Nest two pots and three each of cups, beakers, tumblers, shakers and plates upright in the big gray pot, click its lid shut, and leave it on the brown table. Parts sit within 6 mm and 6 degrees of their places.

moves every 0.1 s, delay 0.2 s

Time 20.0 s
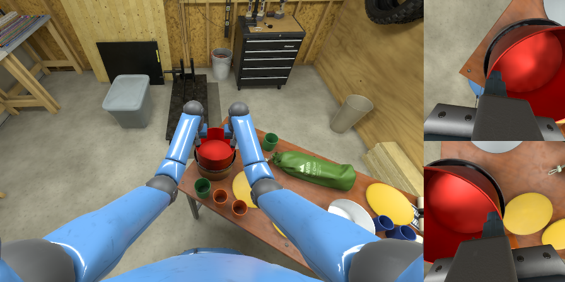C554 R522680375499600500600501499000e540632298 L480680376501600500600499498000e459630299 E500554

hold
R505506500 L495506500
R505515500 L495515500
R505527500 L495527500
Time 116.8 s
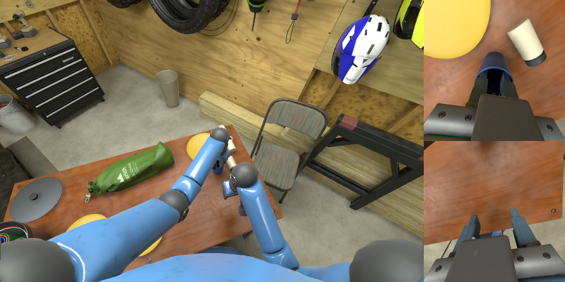C554 R518677314495599512596502528056e553650242 L504699359500600500589500455025e468635289 E500554

R505500505 L500493500
R512500512500501500500 L500483500
R524500522500503500500 L500469500
R534500532499504500500 L498457500
R543500541499504499500 L491447499500498500500
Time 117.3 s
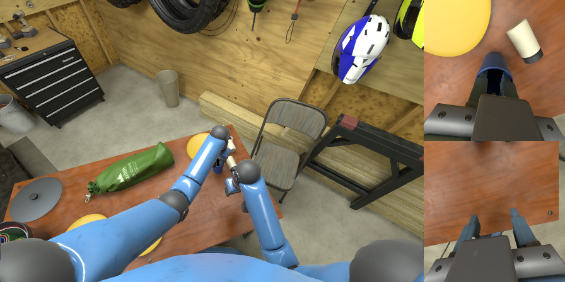C554 R524677320495599511597502526056e552651244 L504691359500600500589500455025e468635289 E500554

R548500546500505498500 L481443499501495499500
R549500546499505498500 L467450499507491496500
R549500545498505498500 L456460499514489494500
R549499545496505498500 L445473497514487495500
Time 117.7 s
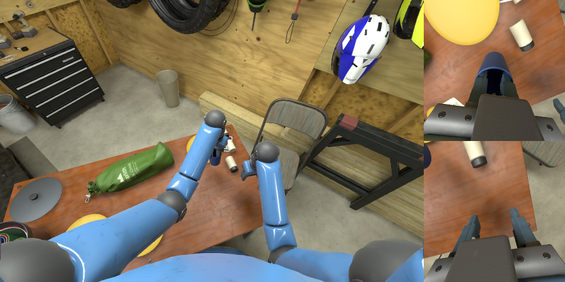C554 R543677339496599510598502519056e550649259 L496668359503600506592500462026e463637287 E500554

R549499545494505498500 L437483496511485496500
R546499542495505498500 L434492496507483498500
R541499538497504498500 L433498496504483499500
R530500528498503498500 L433500495502483500500
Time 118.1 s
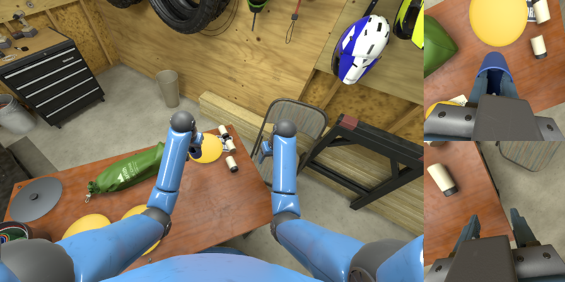C554 R562677356498600503599501513056e555645276 L474660358506597523598499479026e455643279 E500554

R518499517499502499500 L432500494501484501500
R508499507 L431500493501484501500
R502499502 L431500492501483501500
L432500492500483501500
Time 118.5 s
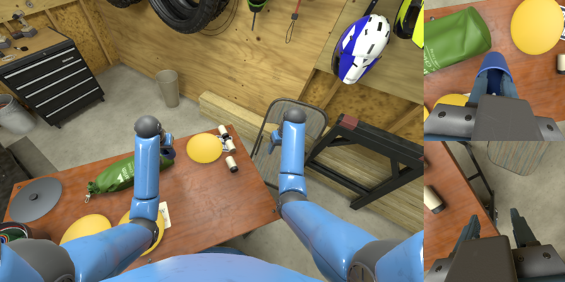C554 R573677366499600500600501509056e559638290 L445660355500596526600498504026e445646272 E500554

L432500493499483501500
L432501494499483500500
R500500500 L432501493498483500500
L432500492497484500500
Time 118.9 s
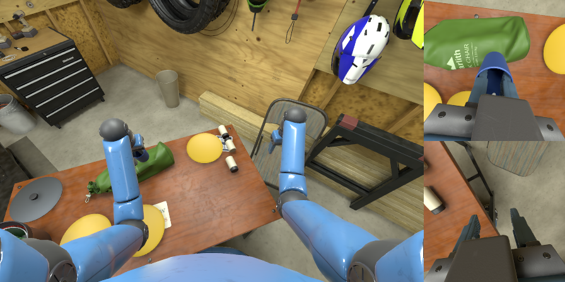C554 R573677367500600500600500509056e560637290 L412660351493597525595498532026e435646272 E500554

L432500492497484500500
L432500492497483499500
L432500491496483498500
L433500491494483496500
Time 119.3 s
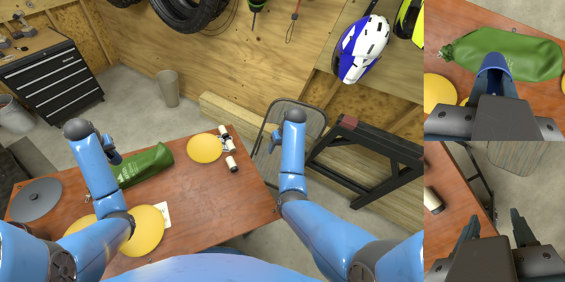C554 R573677367500600500600500509056e560637290 L386660348490598519586499551026e427643275 E500554

L435500491493484495500
L441500492493485495500
L450500492493487494500
L464499494494491495500
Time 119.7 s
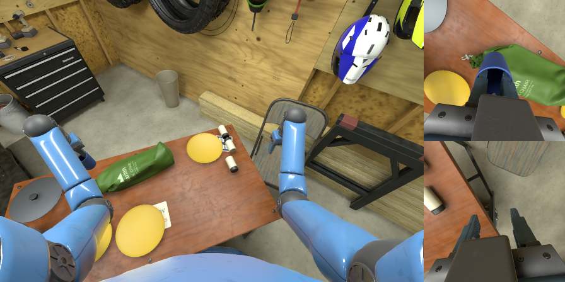C554 R573677367500600500600500509056e560637290 L355661344494600507569499572026e408632284 E500554

L478499496496494497500
L490499498
hold
L499499500500500500500
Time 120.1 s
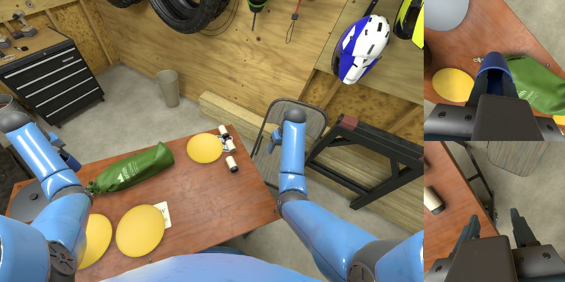C554 R573677367500600500600500509056e560637290 L345661342500600500562500578026e400625288 E500554

hold
hold
hold
B500500507
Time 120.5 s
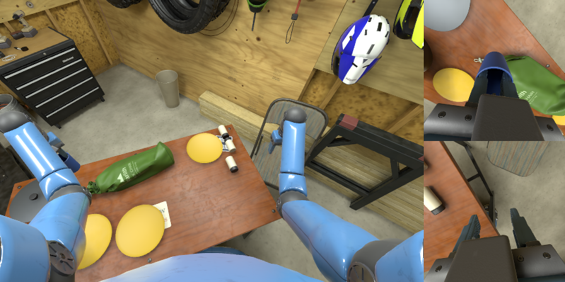C554 R573677367500600500600500509056e560637290 L344661342500600500562500579026e399624288 E500554

B500500519
L500500499 B500501533
B499501546
B499502558
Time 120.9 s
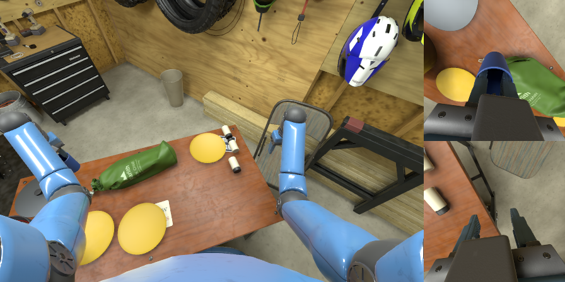C554 R573677367500600500600500509056e560637289 L344660342500600500562500579026e399624289 E500554

B499502565
B499502570
B499502572
B499502570
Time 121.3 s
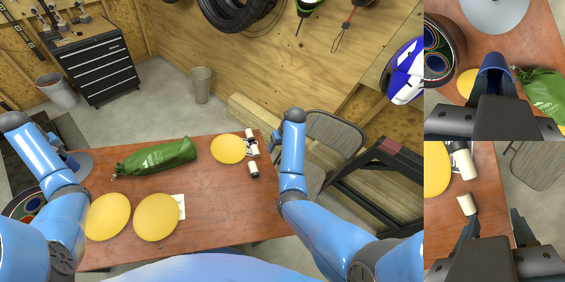C554 R573677367500600500600500509056e562637289 L344661342500600500562500579026e401625290 E500554

B499501565
B499501558
B500501547
B500501534
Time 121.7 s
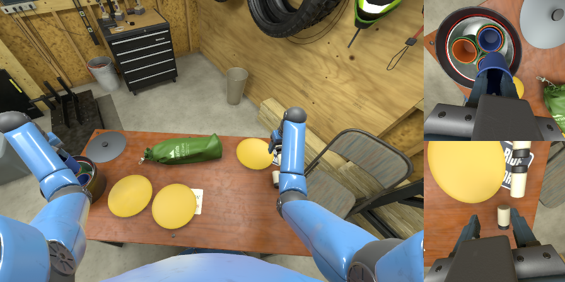C554 R573677367500600500600500509056e562637289 L344661342500600500562500579026e401625290 E500554

B500501520
hold
hold
hold
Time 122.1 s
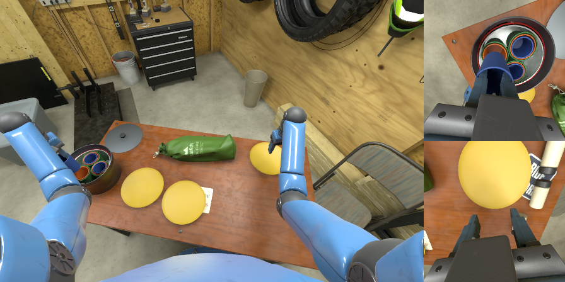C554 R573677367500600500600500509056e560637290 L344661342500600500562500579026e399625288 E500554

hold
hold
hold
L500506500
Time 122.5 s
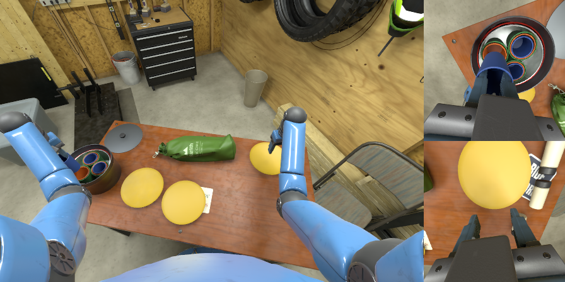C554 R573677367500600500600500509056e560637290 L344661342500600500562500579026e399625288 E500554

L501514500500501500500
L502525499500502500500
L501535499500502501500
L501540500
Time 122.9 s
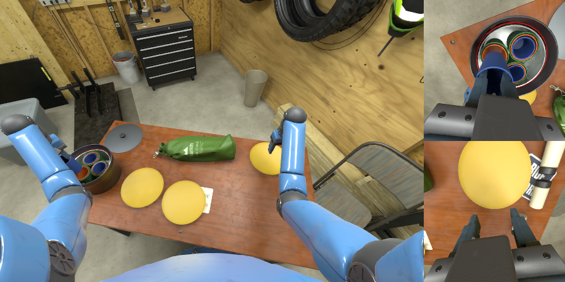C554 R573677367500600500600500509056e560637290 L344665342500600500563500578026e399625287 E500554

L500540500
L500539499
L500536499
L501526499
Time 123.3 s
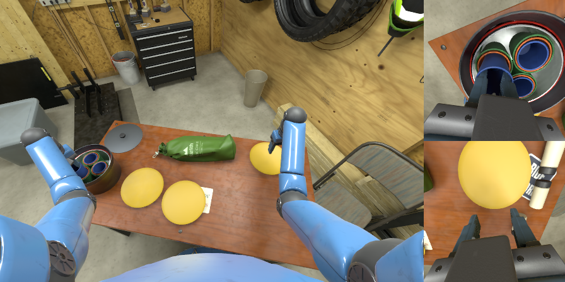C554 R573677367500600500600500509056e560637290 L345685342500600499564501577026e402628285 E500554

L501516500501500500492
L500508500
L500503500
L500501500
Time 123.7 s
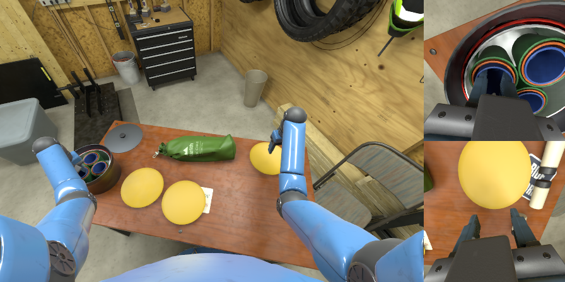C554 R573677367500600500600500509056e560637290 L345694342500600500564500577026e402628285 E500554

hold
hold
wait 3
R506503499500501500500 L500492499500500500495
R513507498500503500500 L500483500
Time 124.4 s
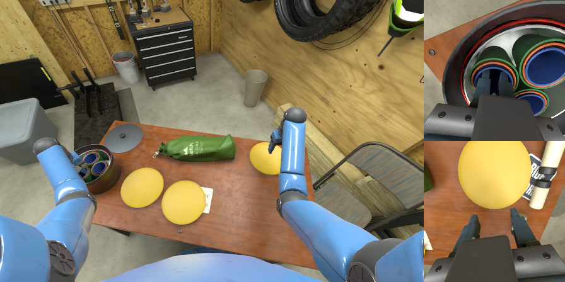C554 R573677367500600500600500509056e560637290 L345694342500600500564500577018e402628285 E500554

R524513497500505500500 L500472500
R535518497500507500500 L500464500500500500540
R546524496500510500500 L500468499500500500540
R551527495500511500500 L501479499499500500540
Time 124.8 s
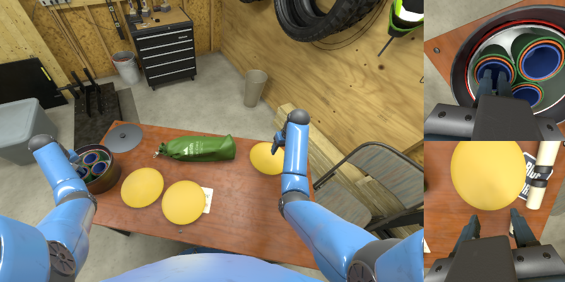C554 R579680366500600500600500504056e562638290 L345687342500600500564500577013e402629285 E500554

R547525495501510500500 L501490500499500500540
R540520496501508499500 L500497501500500500531
R528514497500506499500
R516508498500504499500
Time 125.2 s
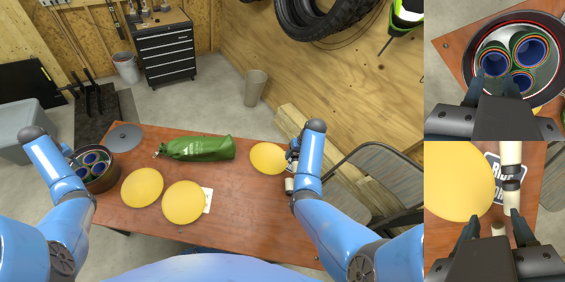C554 R599692364499600500599501489056e570636290 L345677342499600500564501577041e401628285 E500554

R507503499
hold
hold
R500500500
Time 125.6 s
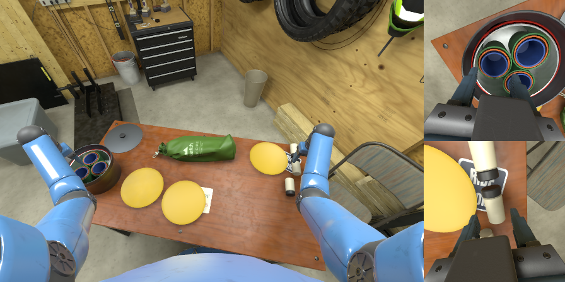C554 R608696363500600500599500483056e574634291 L345677342499600500564500577058e402628285 E500554

R500501500
R500508500
R500516500
R499522500
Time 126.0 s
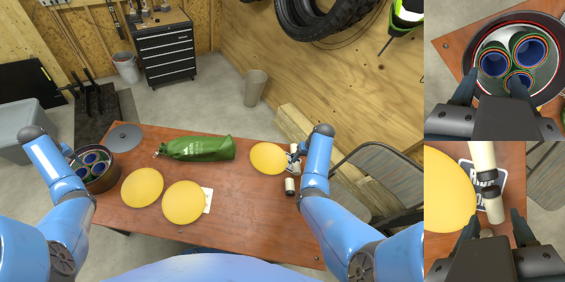C554 R608696363500600500599500483056e574634291 L345677342499600500564500577058e402628285 E500554

R500525500
R500523500
R500518500501500500460
R500511500500500500460
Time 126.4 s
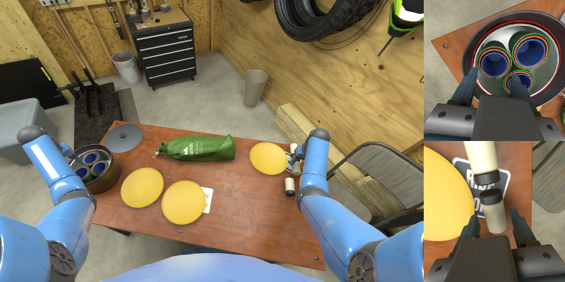C554 R608705364500600500599500483056e574633292 L345677342499600500564500577058e402628285 E500554

R500505499500500500460
hold
R500500500500500500460
R500500500500500500490
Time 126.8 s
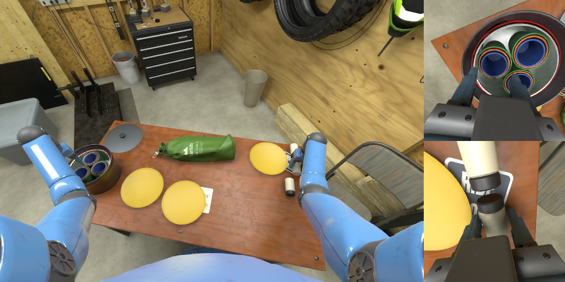C554 R608711364500600500599500483043e575632294 L345677342499600500564500577058e401628285 E500554

R500500500500500500490
R500500500500500500490
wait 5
R500494500 L505495500
R500486499 L513490501501501501500
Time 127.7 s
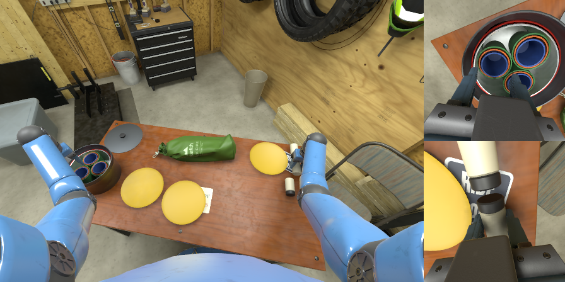C554 R608711364500600500599500483040e575632294 L345677342499600500564500577058e402628286 E500554

R499478499 L528490504504502502500
R496473497500499500500 L544493505505503503500
R487470493502497500500 L556495507506504504500
R476471486503495500500 L563498508507504504500
